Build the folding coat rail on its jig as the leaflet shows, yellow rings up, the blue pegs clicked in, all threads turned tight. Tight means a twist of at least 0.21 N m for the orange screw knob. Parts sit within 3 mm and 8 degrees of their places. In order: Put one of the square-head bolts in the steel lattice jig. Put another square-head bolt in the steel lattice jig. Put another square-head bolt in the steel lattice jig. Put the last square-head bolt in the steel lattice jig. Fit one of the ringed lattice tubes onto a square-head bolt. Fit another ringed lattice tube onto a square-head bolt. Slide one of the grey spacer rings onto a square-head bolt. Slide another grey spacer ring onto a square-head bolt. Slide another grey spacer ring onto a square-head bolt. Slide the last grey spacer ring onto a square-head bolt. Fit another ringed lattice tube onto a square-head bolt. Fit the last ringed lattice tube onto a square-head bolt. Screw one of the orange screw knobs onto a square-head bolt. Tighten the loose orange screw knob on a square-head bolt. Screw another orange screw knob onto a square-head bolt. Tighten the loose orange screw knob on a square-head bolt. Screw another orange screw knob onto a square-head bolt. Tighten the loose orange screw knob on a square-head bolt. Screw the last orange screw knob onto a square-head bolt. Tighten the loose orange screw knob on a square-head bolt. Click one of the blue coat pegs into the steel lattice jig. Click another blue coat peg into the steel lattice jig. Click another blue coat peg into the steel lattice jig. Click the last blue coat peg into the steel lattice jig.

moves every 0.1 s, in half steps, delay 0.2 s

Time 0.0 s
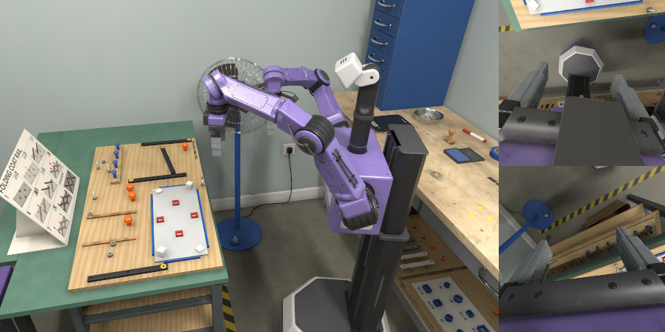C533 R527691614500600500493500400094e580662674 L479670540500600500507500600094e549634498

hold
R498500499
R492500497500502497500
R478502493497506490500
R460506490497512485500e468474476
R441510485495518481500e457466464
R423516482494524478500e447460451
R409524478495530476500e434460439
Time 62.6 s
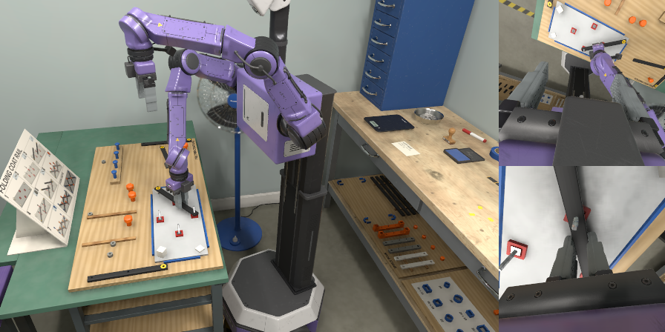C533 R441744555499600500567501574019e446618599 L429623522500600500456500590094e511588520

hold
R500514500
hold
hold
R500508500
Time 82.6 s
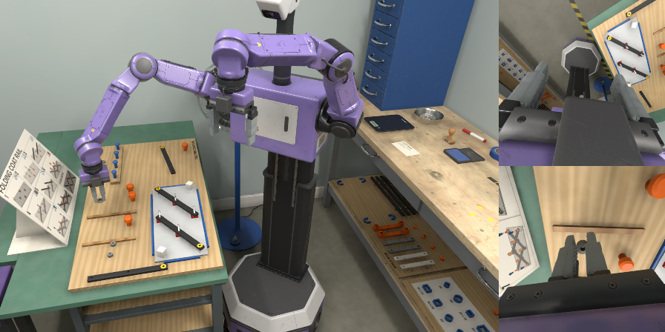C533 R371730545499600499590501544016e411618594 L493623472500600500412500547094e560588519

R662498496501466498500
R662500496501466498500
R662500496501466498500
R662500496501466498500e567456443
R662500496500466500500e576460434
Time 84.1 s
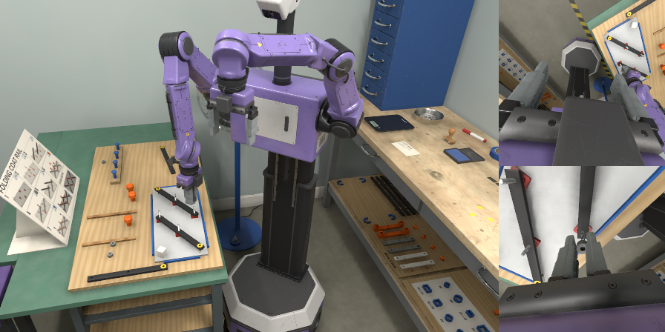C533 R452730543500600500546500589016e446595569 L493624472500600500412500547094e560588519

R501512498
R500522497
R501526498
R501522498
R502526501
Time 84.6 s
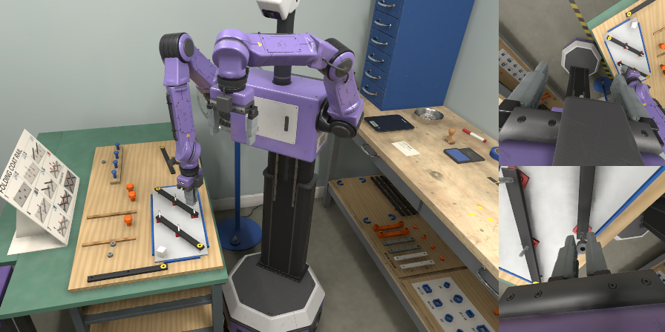C533 R453732543500600500546500589016e446597567 L493623472500600500412500547094e560588519

R500530500
R500534500
R500530497
R500524500
R500518500
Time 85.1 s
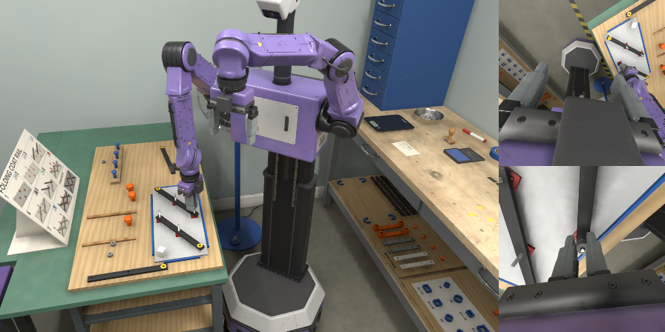C533 R453738543500600500546500589016e449601560 L493623472500600500412500547094e560588519

R500510500
hold
hold
hold
R500506500500500500516
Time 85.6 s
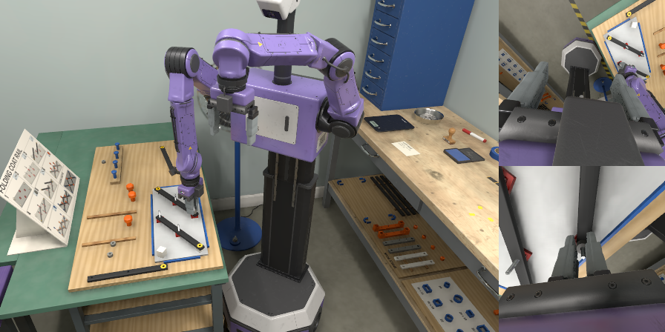C533 R453742543500600500546500589016e451604557 L493623472500600500412500547094e560588519

hold
hold
R500500500
R500498500
R500488500
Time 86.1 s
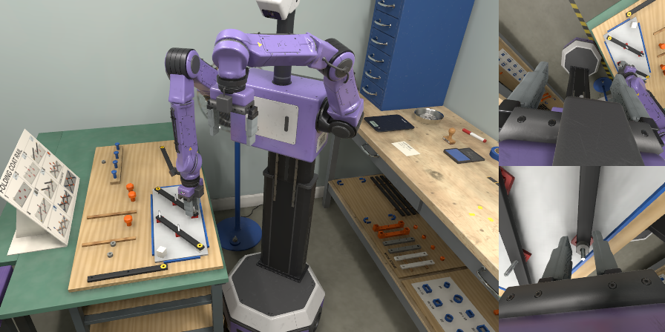C533 R453742543500600500546500589032e452604556 L493623472500600500412500547094e560588519

R500476500
R500456500
R495442496
R471436482500508500500
R438442462500520500500
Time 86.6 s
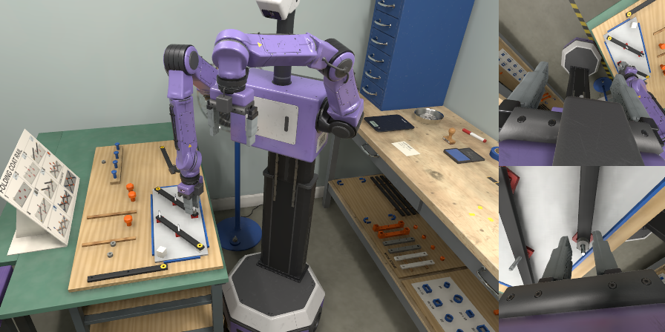C533 R453739543500600500546500589032e450601560 L493624471500600500412500547094e560588519

R402462440500530500500
R378484426500536500500
R365498419501542498500
R364500418500546500500
R365500416500548500500e458558486
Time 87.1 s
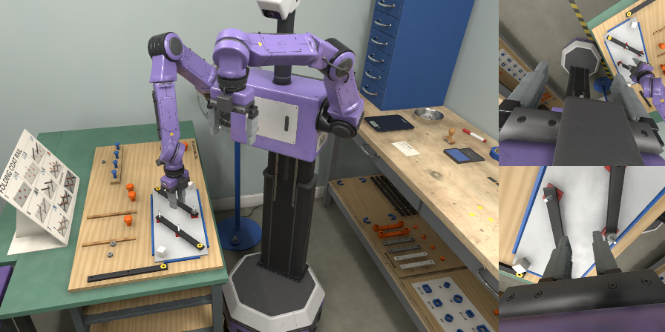C533 R438728534500600499559501581032e434599575 L493623472500600500412500547094e560588519

R365502416499548502500e469564471
R365510416499548502500e475576461
R369522417499548502500
R386540428499544502500
R411554442499540502500
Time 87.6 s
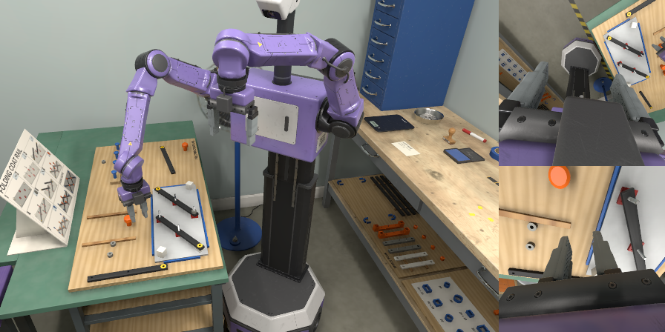C533 R410728517501600500582499557032e424614572 L493623472500600500412500547094e560588519

R445558463499536502500
R471554478499530502500
R492536491499520502500
hold
hold
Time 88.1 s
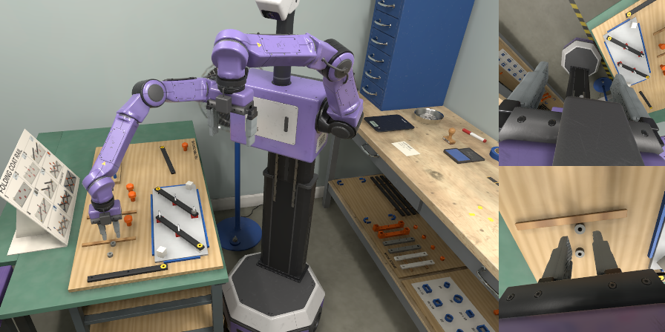C533 R389739503501600500597499526032e421634563 L493624471500600500412500547094e560588519

R501500498
hold
R501502498
R500516500
R500530500
R502536501
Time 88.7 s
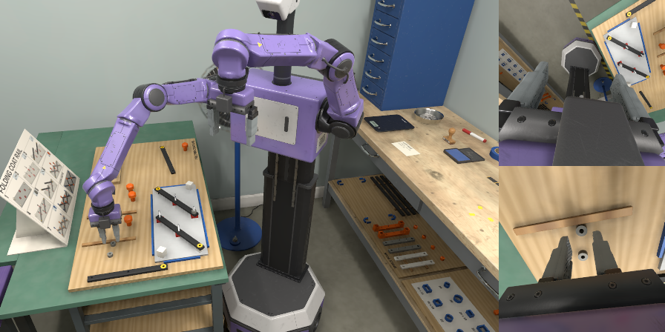C533 R388741503500600500598500522032e422636562 L493623472500600500412500547094e560588519

R501532498
R500520500
R500508500499500502468
hold
hold
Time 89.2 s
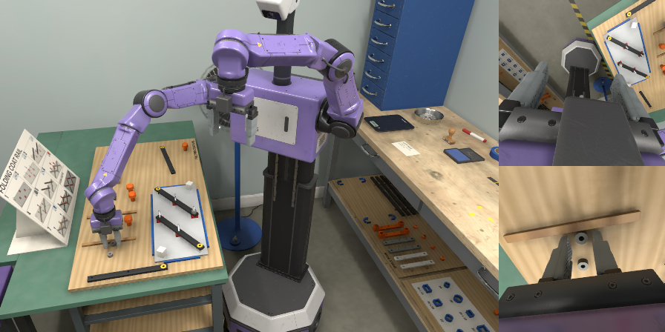C533 R388747503500600500598500522032e422641561 L493624472500600500412500547094e560588519

hold
R500498500
R500484500
R502466501500498500500
R507444508500492500500
R515430519500484500500
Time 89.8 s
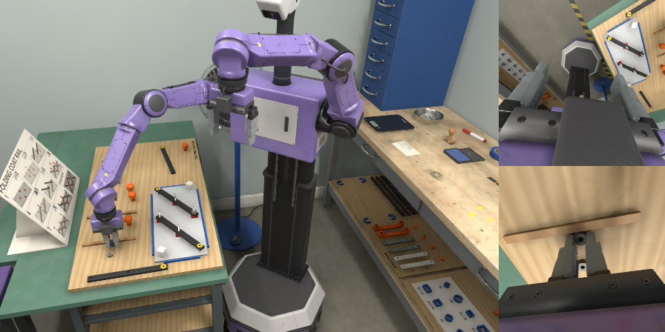C533 R389747503500600499598500522016e422640561 L493624472500600500412500547094e560588519

R536422542500478500500e498404542
R556426568501474498500e506388555
R576442591503470500500e508390565
R585460606503466500500e513402568
R592478611503462500500
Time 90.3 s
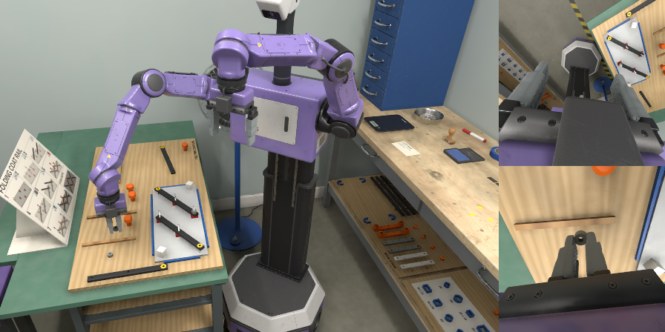C533 R392734507499600499595501532016e421623568 L493624472500600500412500547094e560588519

R593490612501462498500
R593496612501462498500
R593500612501462498500
R593500612503462500500
R591502608503464500500e543450516
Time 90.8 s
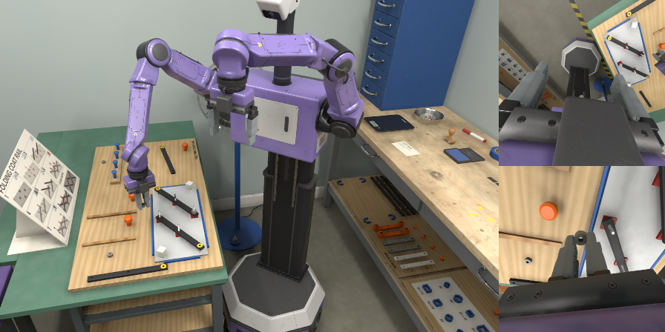C533 R413727533499600499581501558016e425604583 L493623472500600500412500547094e560588519

R578504595503466500500e544460501
R564508577501468498500
R544516554501472498500
R528522532500478500500
R511520516500486500500
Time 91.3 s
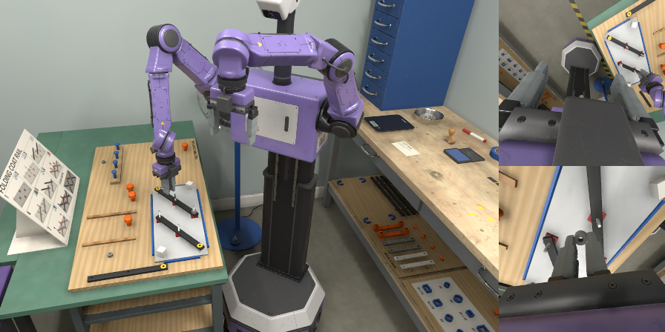C533 R432727556500600499562501579016e433594586 L493623472500600500412500547094e560588519

hold
R502502501
hold
hold
R501510498
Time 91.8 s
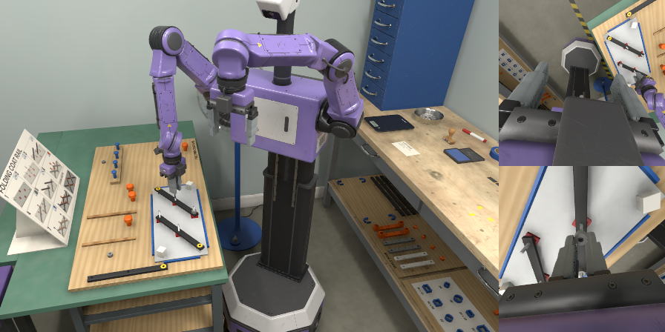C533 R435730560500600499553501585016e436594581 L493624471500600500412500547094e560588519

R502520497
R502526497
R501522498
R500524500
R500530500
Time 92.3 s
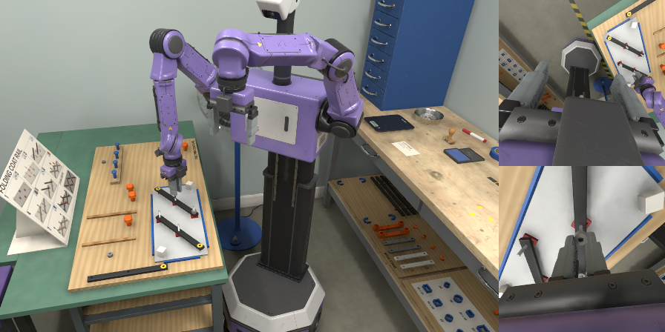C533 R435733560500600499553501585016e437596577 L493623472500600500412500547094e560588519

R500534500
R500532500
R500524500
R500518500
hold
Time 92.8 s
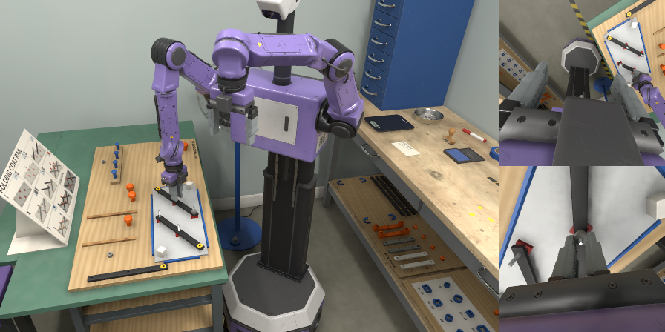C533 R435740560500600499553500585016e440601566 L493623472500600500412500547094e560588519

hold
hold
hold
R500506500501500498516
hold
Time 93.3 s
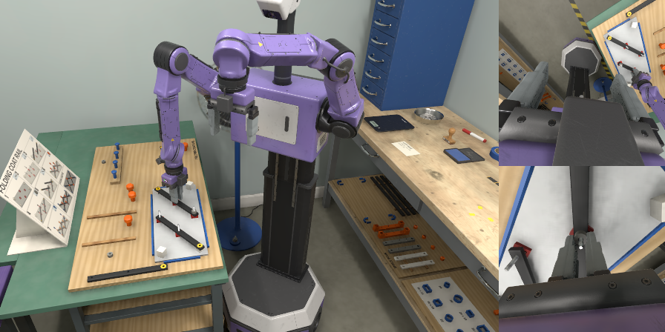C533 R435741560500600499553501585016e442603563 L493623472500600500412500547094e560588519

hold
hold
R502496501
R502488501
R502476501
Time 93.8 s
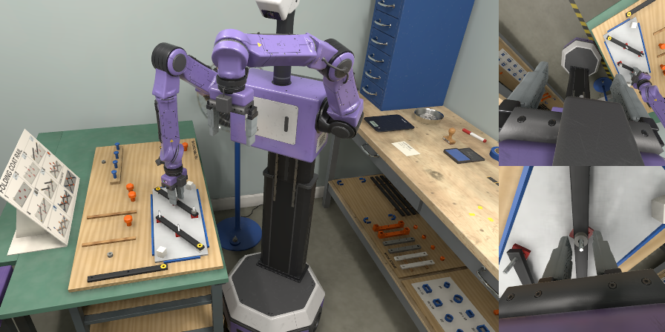C533 R435742560500600500553500585032e441604563 L493623472500600500412500547094e560588519

R500458500
R495442504500502500500
R474436521500510500500
R449444544500518500500
R419464566500528500500
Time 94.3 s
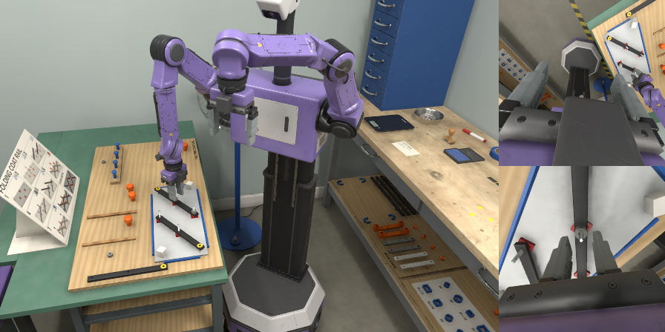C533 R435736560500600499553500585032e438598573 L493624471500600500412500547094e560588519

R398484583500534500500
R387498592502540501500
R386502596502542501500
R384502598502546501500e481518584
R384500598502548501500e487516560
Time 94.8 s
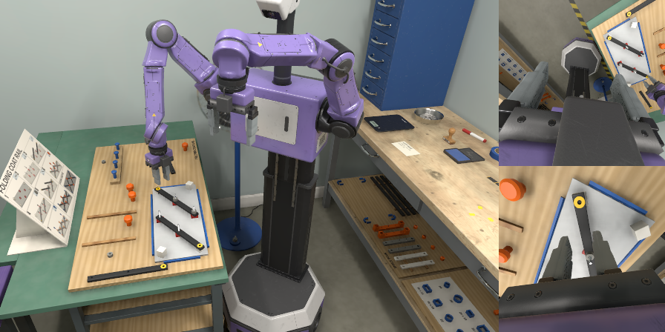C533 R420728572500600499567501574032e427595603 L493623472500600500412500547094e560588519

R382500598502552501500e489516537
R380500597502552501500e486522535
R380500597502554501500
R381498595502554501500
R383498597502554501500e476538535
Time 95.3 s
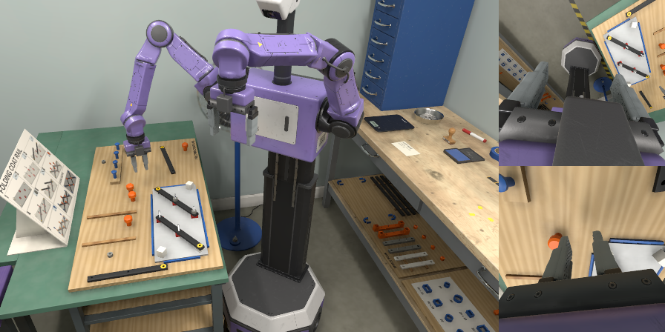C533 R395728593500600499589500545032e423599619 L493623472500600500412500547094e560588519

R383500597502554501500e472544526
R383500597502552501500e470552522
R384504595502550501500
R384512595502548501500
R389524592502546501500
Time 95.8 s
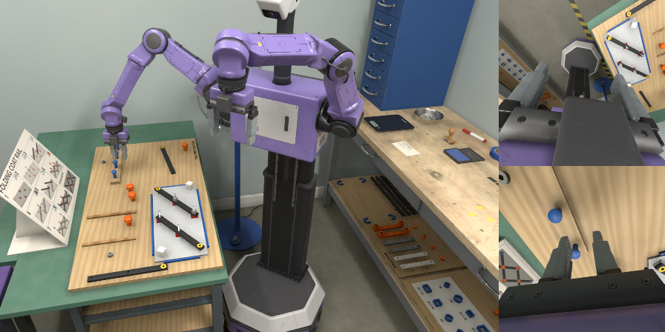C533 R366728616501600499600499501032e418608627 L493623472500600500412500547094e560588519

R405540578502542501500
R425552561502538501500
R452556539502534501500
R473550522500528503500
R490532510502518504500
